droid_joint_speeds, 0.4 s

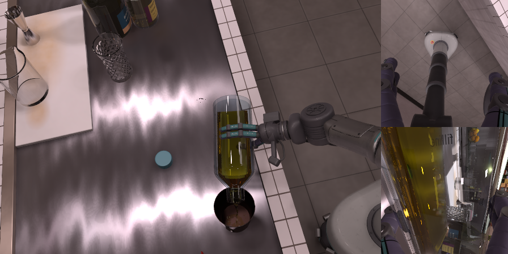R joints 74 -13 -50 103 -142 -45 -124, 311 -454 1073, 51 -79 -34, 22 -27 94, 73, tips 0 -42 96, 8 42 97, -8 42 97. L joints 124 5 76 78 125 88 -21, 326 -19 1316, 0 0 -100, 0 -100 0, 83, tips 0 50 96, 8 -49 97, -8 -49 97. Torso joints 572. Camera 596 -246 1833, -31 -35 -88, -56 82 -13

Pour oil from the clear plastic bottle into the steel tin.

[0.00, 0.00, 0.00, 0.00, 0.00, 0.00, 0.00, 0.30, 0.000, 0.000, 0.000, 0.000, 0.000, 0.000, 0.000, 0.000, 0.000, 0.00, 0.00, 0.00, 0.00, 0.00, 0.00, 0.00, 0.00, 0.000, 0.000, 0.000, 0.000, 0.000, 0.000, 0.000, 0.000, 0.000, 0.000]
